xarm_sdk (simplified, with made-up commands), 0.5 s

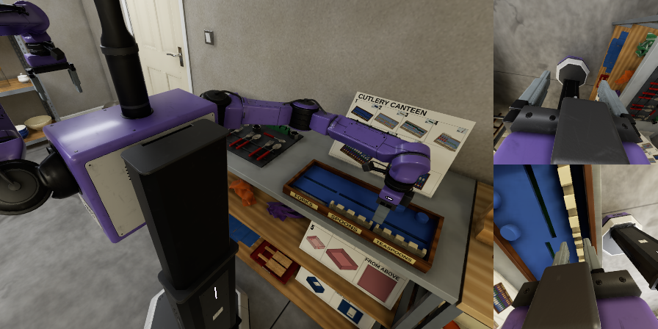R -454 -430 941, 0 -1 -100, -1 100 -1, 30. L 522 39 1183, 0 0 -100, 0 -100 0, 94. Base. Camera -465 210 1486, 52 -60 -60, -74 -67 3
right.set_servo_cartesian([-453.7, -429.7, 941.2, -179.4, -0.1, -179.6])
right.set_gripper_position(271)
left.set_servo_cartesian([522.1, 38.8, 1182.5, 180.0, -0.1, 0.0])
left.set_gripper_position(850)
base.move(0.0, 0.0, 0.0)

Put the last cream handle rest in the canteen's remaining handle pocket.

right.set_servo_cartesian([-329.9, -462.2, 974.8, -179.5, 0.1, -179.6])
left.set_servo_cartesian([522.8, 38.6, 1182.1, 180.0, 0.0, 0.0])
base.move(-0.2, 0.0, 0.0)
